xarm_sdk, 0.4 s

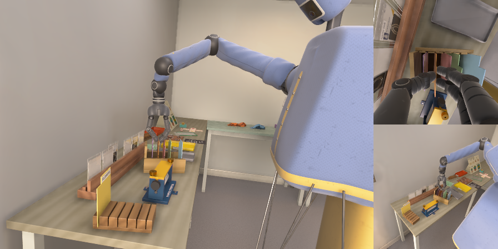R 707 -145 162, -6 -2 -100, -90 -43 6, 0, tips 0 -10 176, 15 10 178, -15 11 177. Camera 299 844 428, 25 -95 -17, -96 -27 9
arm.set_servo_cartesian([706.8, -145.0, 162.3, 176.6, 0.5, -64.4])
arm.set_gripper_position(0)
arm.move_thumb(0.0, -10.4, 176.4)
arm.move_index(15.2, 10.1, 177.8)
arm.move_middle(-15.2, 10.7, 177.4)

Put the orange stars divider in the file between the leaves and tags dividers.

arm.set_servo_cartesian([706.9, -145.0, 162.2, 176.7, 0.5, -64.5])
arm.set_gripper_position(64)
arm.move_thumb(0.0, -18.7, 176.7)
arm.move_index(15.2, 16.9, 177.5)
arm.move_middle(-15.2, 14.5, 177.3)
